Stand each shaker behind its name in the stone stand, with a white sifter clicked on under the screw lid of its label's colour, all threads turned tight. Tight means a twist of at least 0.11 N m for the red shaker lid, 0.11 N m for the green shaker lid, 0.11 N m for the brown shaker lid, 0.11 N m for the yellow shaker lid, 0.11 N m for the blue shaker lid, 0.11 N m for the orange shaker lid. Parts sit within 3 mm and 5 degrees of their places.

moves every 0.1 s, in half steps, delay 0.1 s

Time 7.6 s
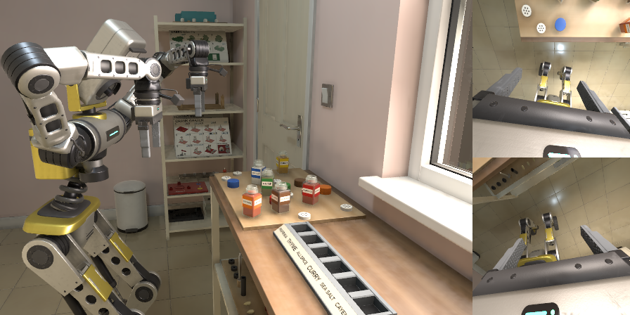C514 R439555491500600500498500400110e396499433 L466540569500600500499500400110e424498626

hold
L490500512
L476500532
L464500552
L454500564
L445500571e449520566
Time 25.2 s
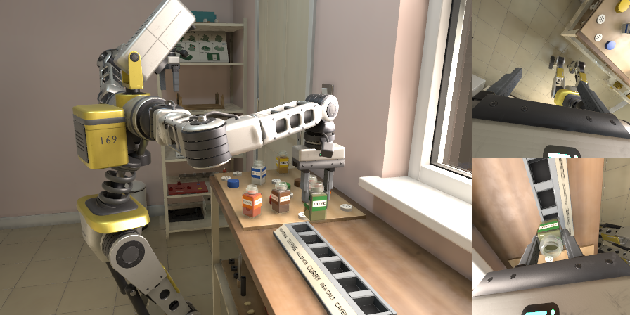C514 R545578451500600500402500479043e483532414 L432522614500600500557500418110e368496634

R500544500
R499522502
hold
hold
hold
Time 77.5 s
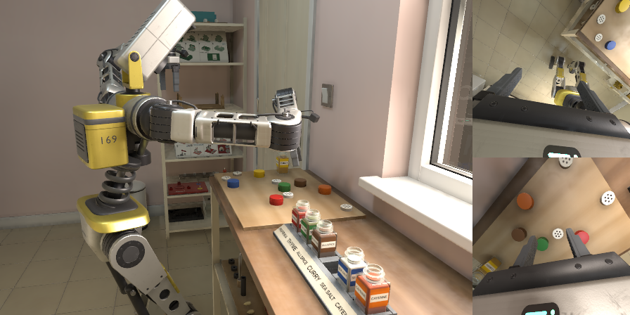C514 R549577542521598494473500404057e527538473 L432523614500600500557500418110e368496634

R496500605500476494500
R496500605500478494500
R496502605499478496500
R495502607501478496500
R496502605502478494500
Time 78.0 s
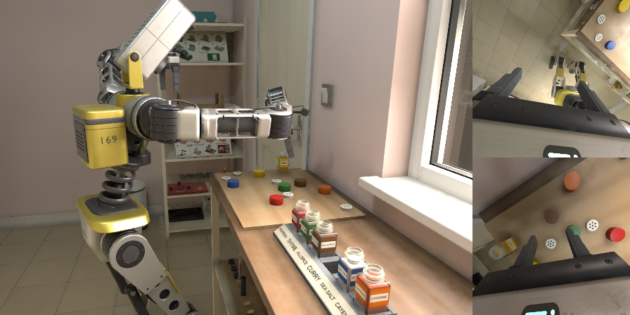C514 R548578572526596498495499400057e526537500 L432523614500600500557500418110e368496634

R496500605502480494500
R496500603501482496500
R497500595501484496500
R498500583503488497500
R500500563503492497500
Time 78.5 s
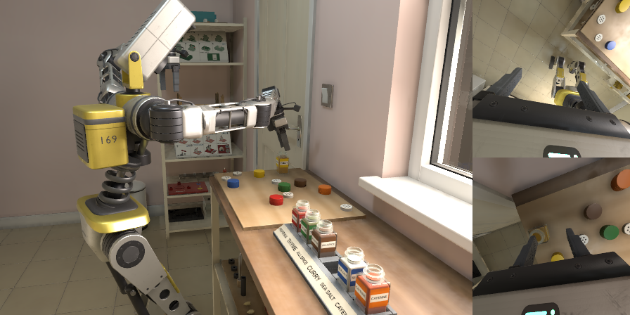C514 R547578600530595503513499401057e513533527 L432523614500600500557500418110e368496634

R501502540501494498500
R501500517
hold
hold
hold
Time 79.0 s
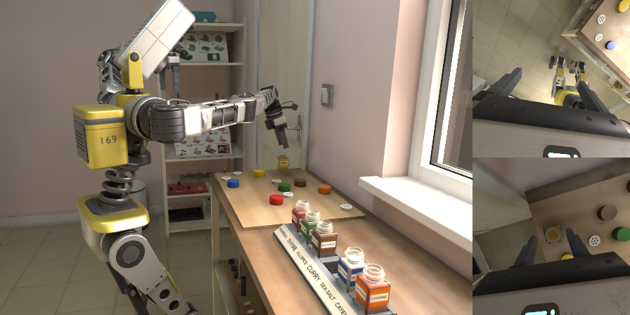C514 R547578607530595504516499401057e503532538 L432523614500600500557500418110e368496634

R500526500500502500500
R501550498
R501560498500502500500
R502556499
R500546500
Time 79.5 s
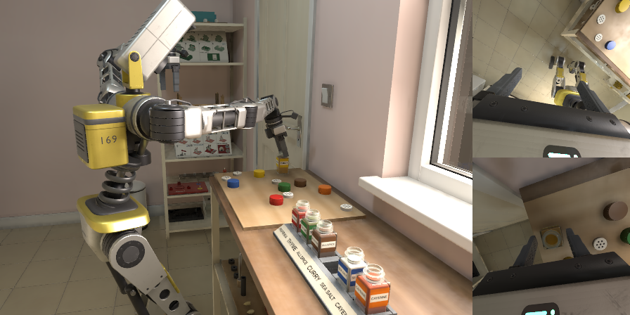C514 R547589607530595504515499401057e503536538 L432523614500600500557500418110e368496634

R500534500
R500522500
R500512500
hold
R500502500
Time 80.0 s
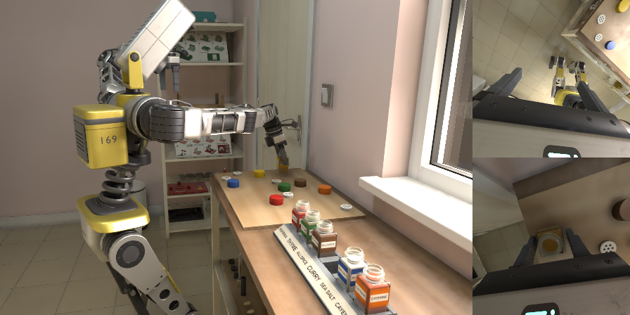C514 R547595607531595504515499401057e503540538 L432523614500600500557500418110e368496634

hold
hold
R500500500500500500460
R500500500500500500460
R500500500500500500460
R500500500500500500490
R500500500500500500490
R500500500500500500490
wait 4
R500478494
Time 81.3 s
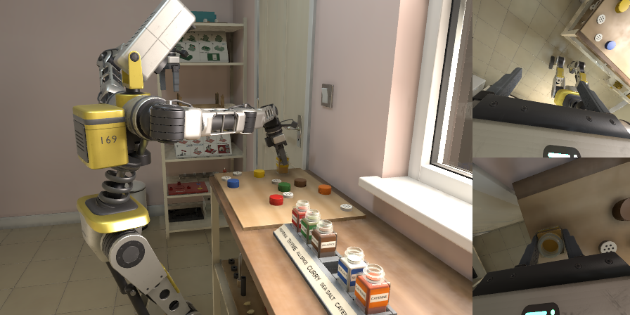C514 R547596607531595504515499401043e503540538 L432523614500600500557500418110e368496634

R501458484500502500500
R502450459502506501500
R503454434502512501500
R505462414500516500500
R502470402498518501500
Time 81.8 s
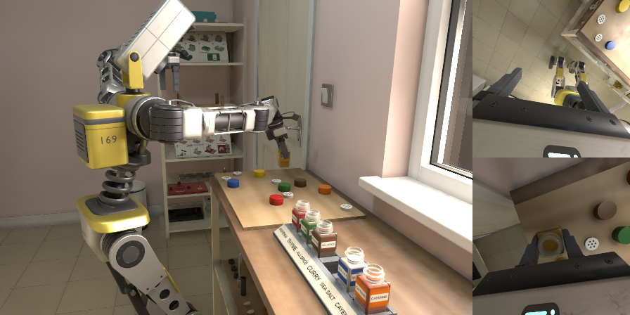C514 R547586598531595503510500400043e514537526 L432523614500600500557500418110e368496634

R504476397499520502500e546504407
R504480395499520502500
R504482395498522501500
R504484395498524499500
R504484395500524500500
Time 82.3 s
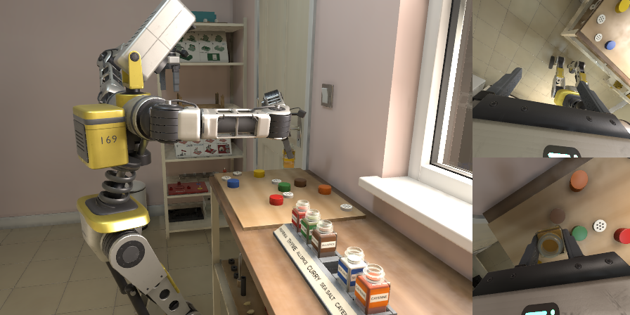C514 R548579570531595497491500400043e526537500 L432523614500600500557500418110e368496634

R502484394499524502500
R502482394499526502500e505480414
R504482397499528502500e500478415
R504482397500528500500e490472414
R504484395498528499500e486476414
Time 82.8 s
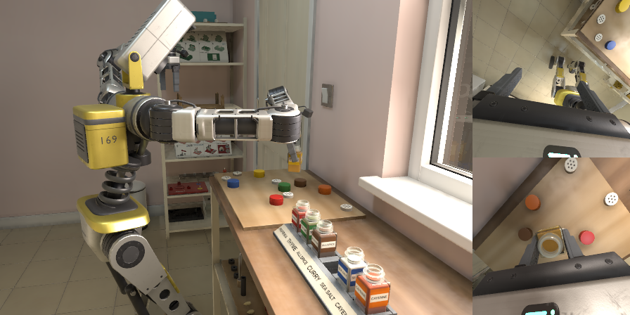C514 R549575541529595490468500405043e528534475 L432523614500600500557500418110e368496634

R502482394498528501500e481490417
R502482394499528502500e475496417
R504484397500528500500e470496420
R504482397500528500500
R504482397499528502500
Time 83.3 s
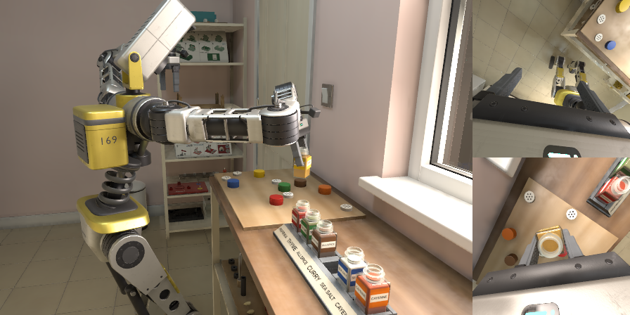C514 R549570512526595483444500417043e521531452 L432523614500600500557500418110e368496634

R502482396499528502500
R501482398498526499500
R504482397498526499500
R504482397500528500500
R503482399500526500500
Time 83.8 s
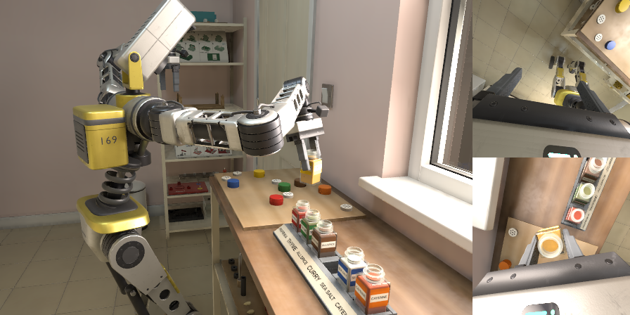C514 R550566483520595477425500434043e509532433 L432523614500600500557500418110e368496634

R503482399498524499500
R502482396498526499500
R501482398500524500500
R501484398500522500500e455494470 Le500498500
R503486399498522499500e455490474
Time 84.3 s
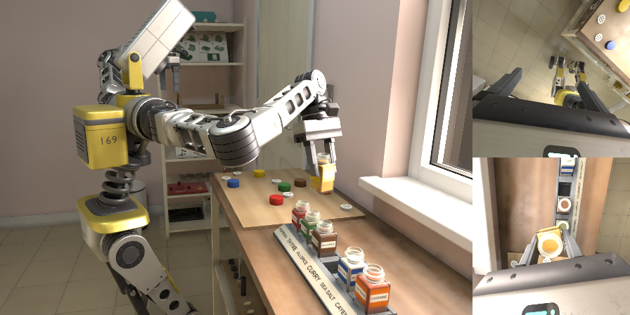C514 R550561454514595473411500455043e495533421 L432523614500600500557500418110e368496634

R503494399498522499500
R502514402500520500500
R502536409500518500500
R502562430498516499500
R501582454498512499500
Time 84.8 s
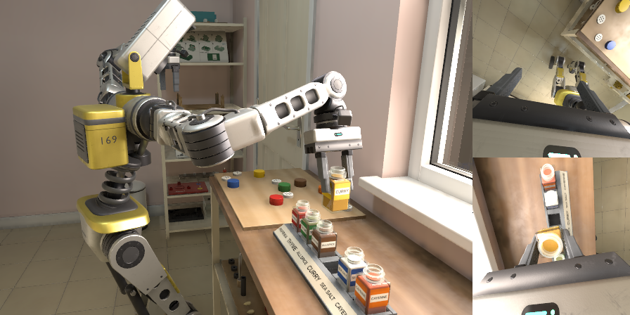C514 R551563427508595471404500473043e483531414 L432523614500600500557500418110e368496634

R499588475500508500500e485502494
R499582489e489508495
R500564500
R499546502
R499524502
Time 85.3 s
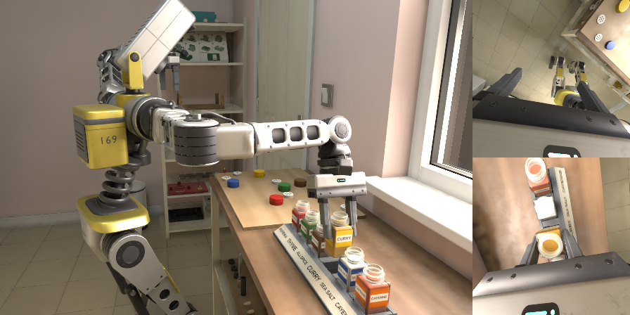C514 R551585420506595470402500480043e479531413 L432522614500600500557500418110e368496634

hold
hold
hold
R500502500
R499504502
R498508501
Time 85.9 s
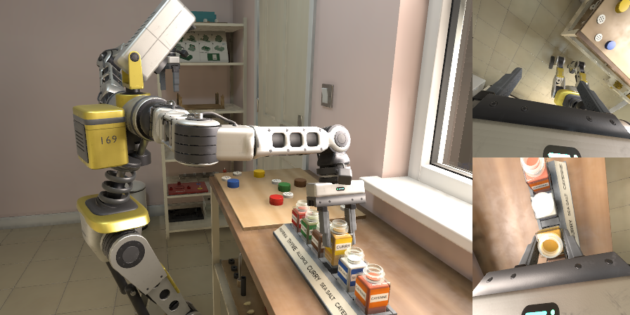C514 R551589420506595470402500480043e480531413 L432523614500600500557500418110e368496634

R498508499
R500508500
R500510500
R500510500
R500508500
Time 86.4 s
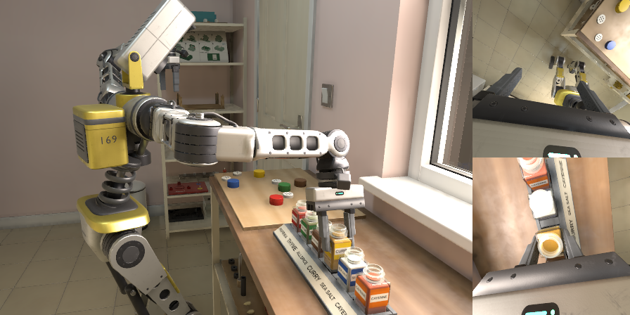C514 R551591420506595470402500480043e480531413 L432523614500600500557500418110e368496634

R500510500
R500510500
R500510500
R500510500
R500508500
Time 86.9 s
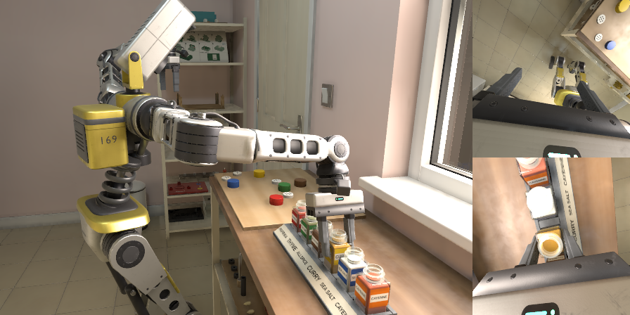C514 R551594420506595470402500480043e480531413 L432523614500600500557500418110e368496634

R499508502
R499506502
hold
hold
R500500500
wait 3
R500500500500500500510
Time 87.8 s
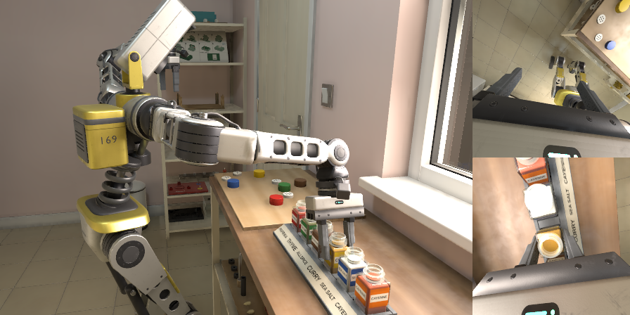C514 R551596420506595470402499480043e480531413 L432523614500600500557500418110e368496634

hold
hold
hold
R500494500
R500476500
R500456500
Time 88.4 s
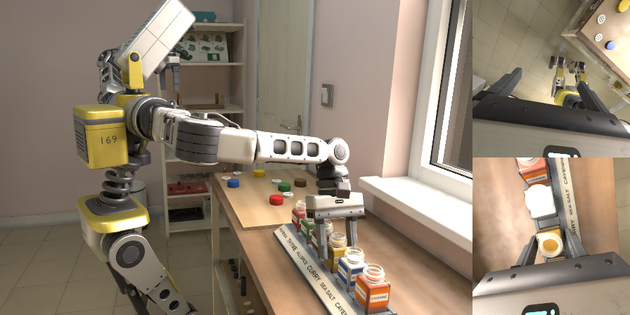C514 R551595420506595470402499480053e480531413 L432523614500600500557500418110e368496634

R500432500
R500420508
R497424530502500501500
R498440556506500502500
R497472580510502503500
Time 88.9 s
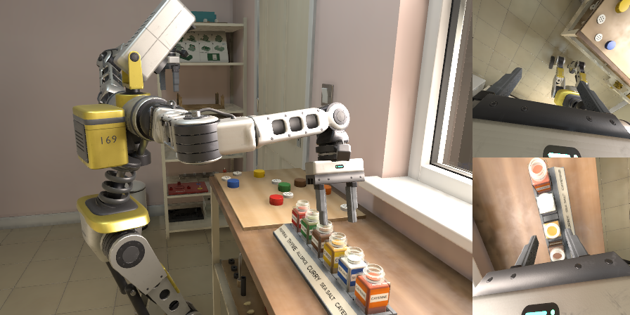C514 R550576424506596471402500480053e480530413 L432523614500600500557500418110e368496634

R497500595510502503500
R495510601512502503500
R495512603514502502500
R495512603514502502500
R497512601513502504500
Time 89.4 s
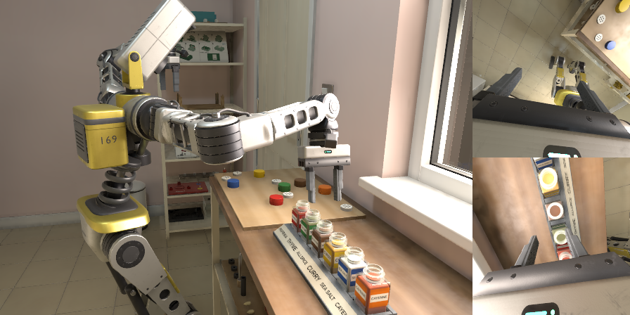C514 R549576451504598482402500481053e490531417 L432523614500600500557500418110e368496634

R497510601513502504500
R495510601514502502500
R495510601514502502500
R495514601514502502500
R496522597512502502500e542506540
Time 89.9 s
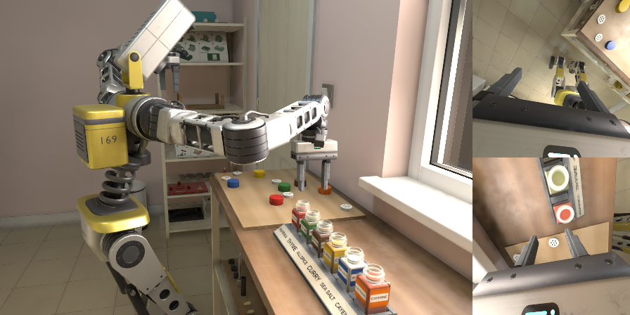C514 R548579480501600494401500483053e502534426 L432523614500600500557500418110e368496634

R496534582510502501500e535504536
R498554549
R499564518
R499556504
R500538500
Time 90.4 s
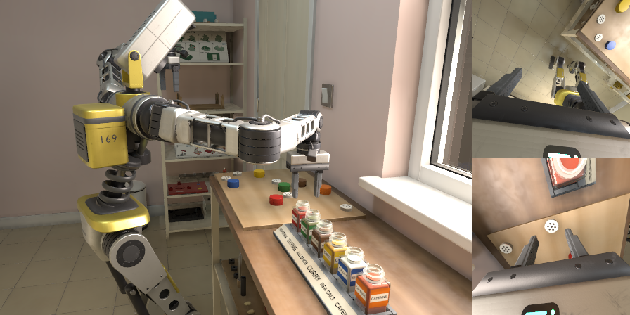C514 R548591495500600499401500484053e510536434 L432523614500600500557500418110e368496634

R500518500
R500504500
hold
hold
R499520502
R499540502
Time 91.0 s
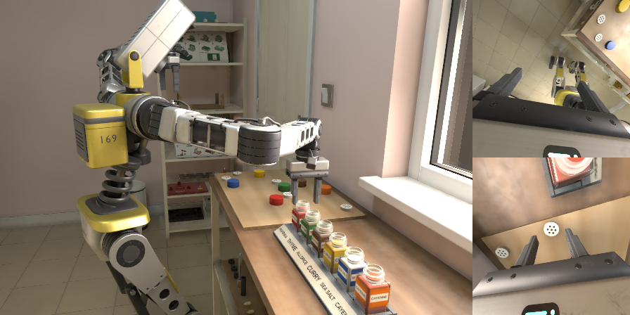C514 R548595495500600500401500484053e510537434 L432523614500600500557500418110e368496634

R499544502
R500538500
R500526500
R500514500
R500506500
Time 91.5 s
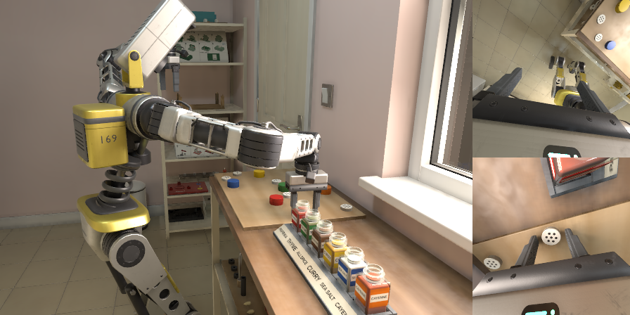C514 R548605495500600500401500484053e510539434 L432523614500600500557500418110e368496634

R500502500
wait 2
R500500500500500500460
R500500500500500500460
R500500500500500500460
R500500500500500500490
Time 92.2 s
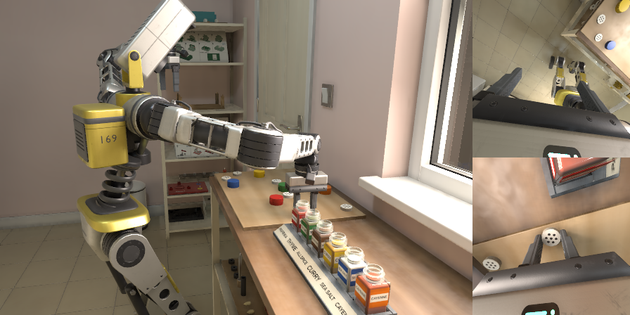C514 R548606495500600500401500484035e510539435 L432523614500600500557500418110e368496634

R500500500500500500490
R500500500500500500490
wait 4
R500480500
R501458498
R499436496
R497422491
R493418475499498502500
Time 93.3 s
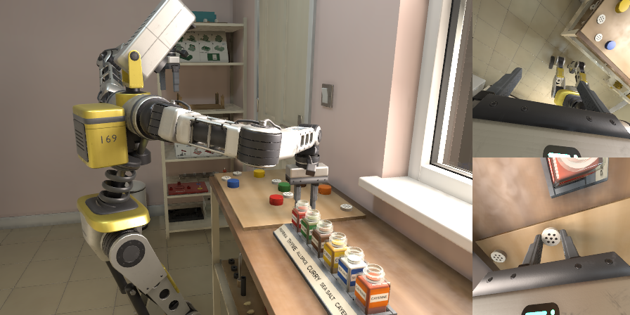C514 R548597495500600500401500484035e509538433 L432523614500600500557500418110e368496634

R490424457499496502500
R483442437500494500500
R480464421500494500500
R480482419e443492452
R483496430499498502500e447496459
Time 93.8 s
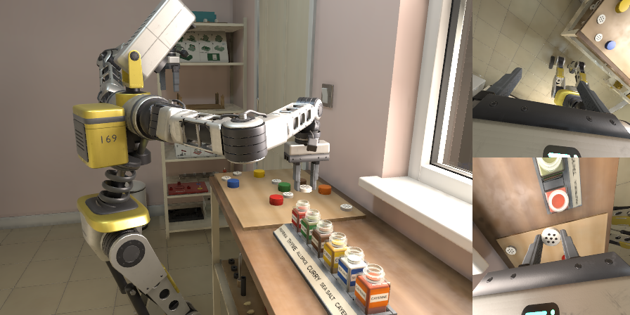C514 R544580481500600500402500481035e500533424 L432523614500600500557500418110e368496634

R488508448e460498472
R493512469500498500500e474500482
R496510484
hold
hold
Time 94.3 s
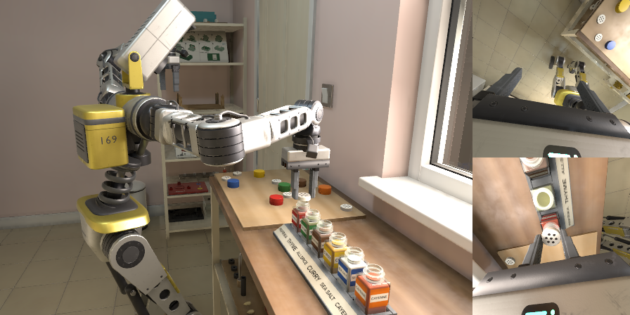C514 R541581468500600500402500479035e490532417 L432522614500600500557500418110e368496634

hold
hold
R500504500
R500508500
R501510498
R500510500
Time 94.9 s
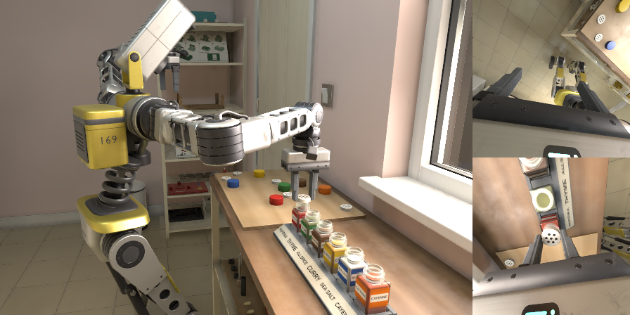C514 R541582468500600500402500479035e490532417 L432523614500600500557500418110e368496634

R500510500
R500510500
R500510500
R500510500
R500510500
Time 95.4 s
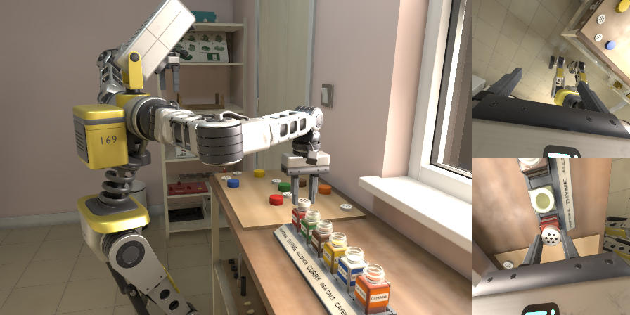C514 R541584468500600500402500479035e490532417 L432523614500600500557500418110e368496634

R500514500
R500520500
R500524500
R500526500
R501502498
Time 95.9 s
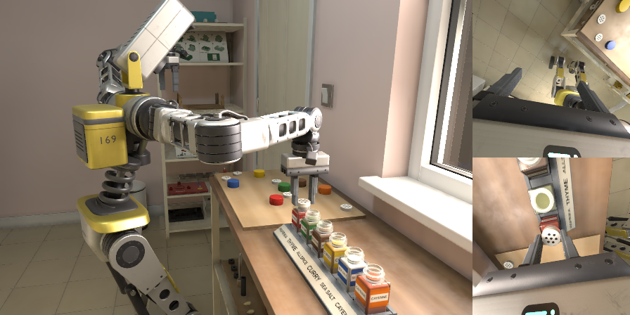C514 R541585468501600500402501479035e490532417 L431523614500600500557500418110e368496634

hold
hold
hold
R500502500
hold
R500502500499500502518
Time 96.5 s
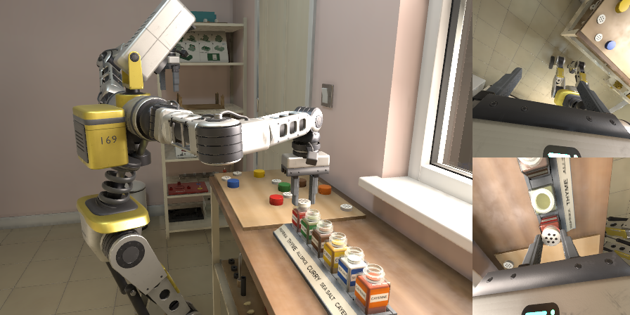C514 R541585468500600500402500479035e490532417 L432523614500600500557500418110e368496634

hold
hold
hold
R499488502
R499466504
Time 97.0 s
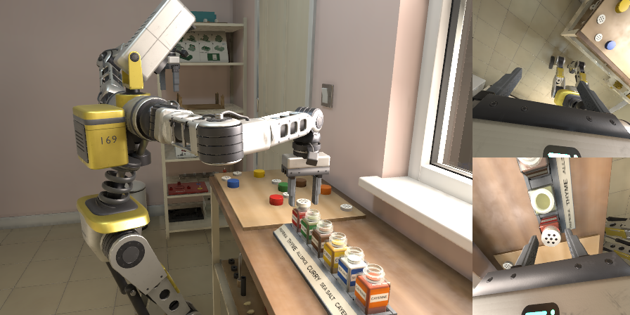C514 R541585468499600500402499479053e490532417 L432523614500600500557500418110e368496634

R500466527
R500488563500502500500
R500508590500502500500
R501520601500502500500
R501526602
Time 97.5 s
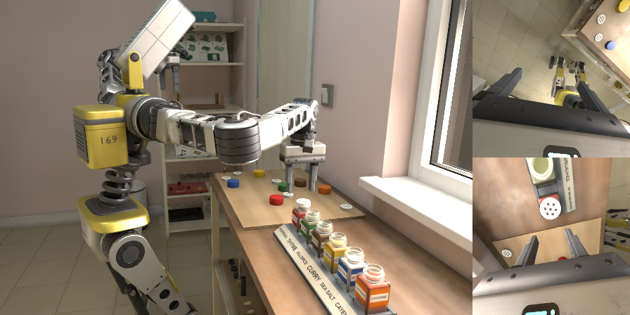C514 R541581483499600500402499480053e498533423 L432523614500600500557500418110e368496634

R501526602500502500500
R501526602500504500500
R501526602e555510575
R501526602502502501500
R501524601502504499500
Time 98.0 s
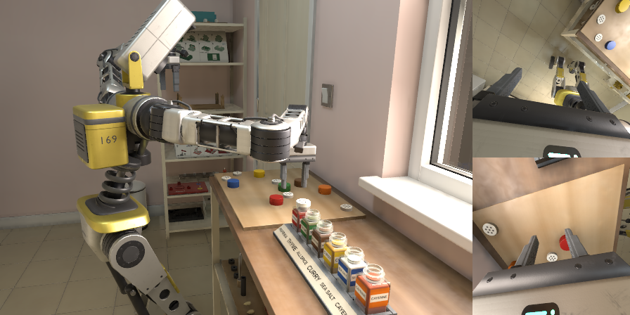C514 R541588512499600499402499482053e516537442 L432522614500600500557500418110e368496634

R499526596
R500522590
R501518575
R501514554500502500500
R500508534
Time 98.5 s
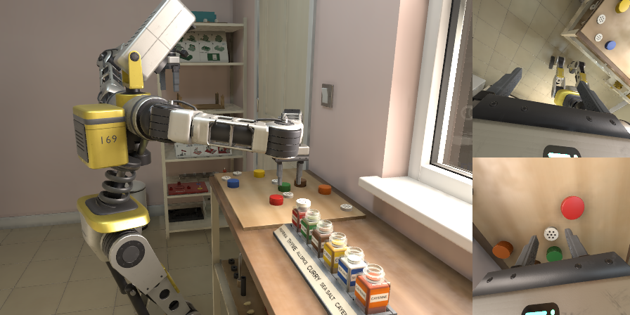C514 R542594536499600500401499484053e525541464 L432523614500600500557500418110e368496634

hold
hold
hold
R500500500
R500512500
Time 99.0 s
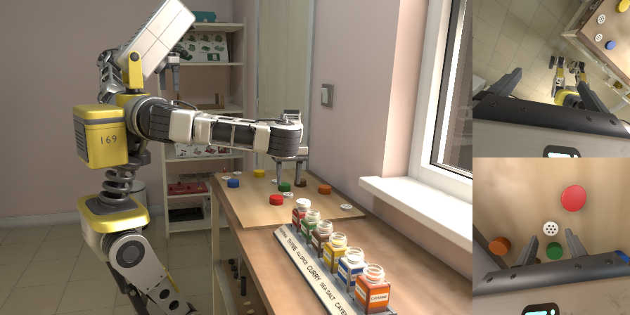C514 R542595539499600500401499485053e526542468 L432523614500600500557500418110e368496634

R500532500
R501542498
R500542500
R500532500
R500520500
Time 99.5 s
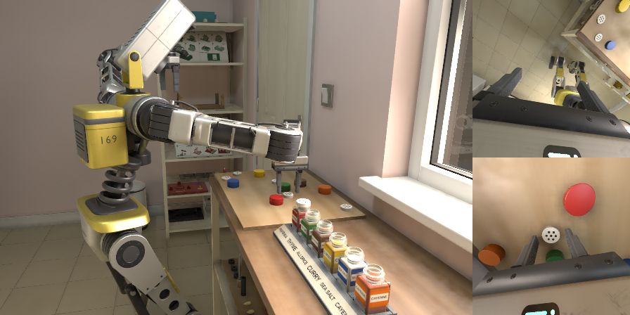C514 R542604539499600500401499485053e526545468 L432523614500600500557500418110e368496634

R500510500
hold
hold
hold
R500500500500500500460
R500500500500500500460
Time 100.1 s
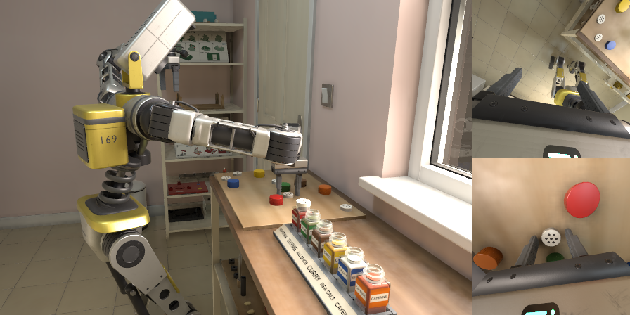C514 R542606539499600500401499485053e526546469 L432523614500600500557500418110e368496634

R500500500500500500462
hold
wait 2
R499478498
R499454489
R501440467
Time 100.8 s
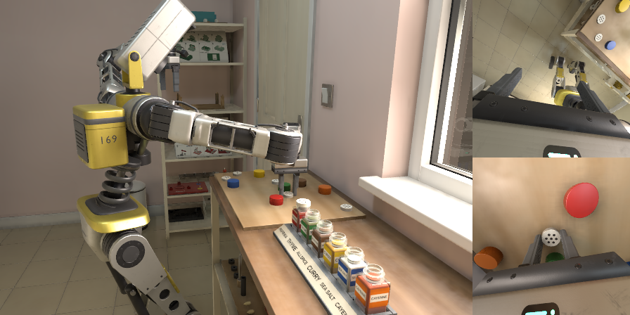C514 R542604538499600500401499485035e526546468 L432523614500600500557500418110e368496634

R504434445500498500500
R502442423
R502454409
R504464401499498502500
R503470399
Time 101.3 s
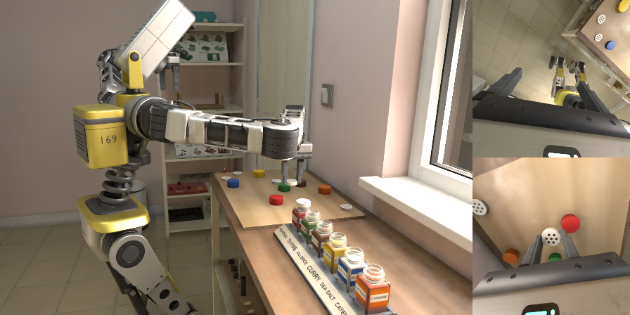C514 R542588521500600500401500484035e521539452 L432523614500600500557500418110e368496634

R503474399500498500500
R503474399
R503476399
R505476399498498501500
R503474399498496501500
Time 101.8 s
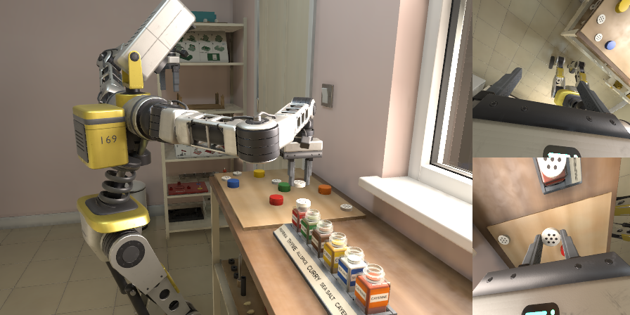C514 R543581493500600501402500483035e507535431 L432523614500600500557500418110e368496634

R503474399
R504478397
R504486397500498500500e445498461
R503502407
R502516421
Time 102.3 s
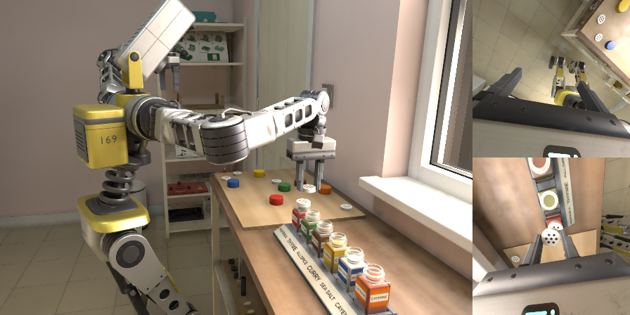C514 R543574464499600500402499480035e490532418 L432523614500600500557500418110e368496634

R502528451
R502534480
R501524496
hold
hold
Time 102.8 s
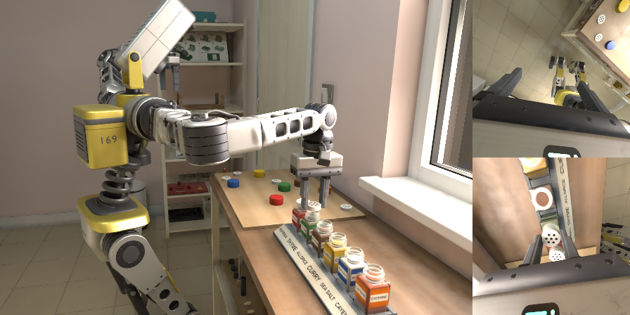C514 R544581453499600500402499480035e484531414 L432523614500600500557500418110e368496634

hold
R501500498
R501504498
R499508498
R499508498
R500510500
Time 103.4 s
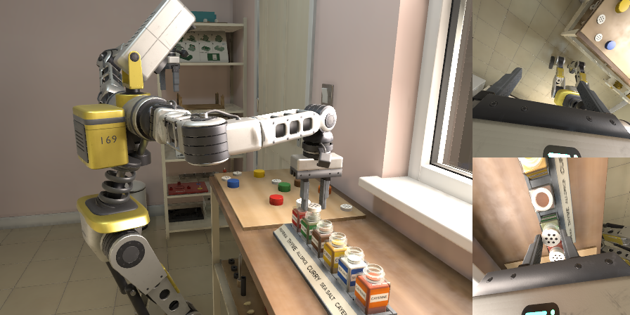C514 R544582453499600500402499480035e483531414 L432523614500600500557500418110e368496634

R500510500
R500510500
R500510500
R500508500
R500510500
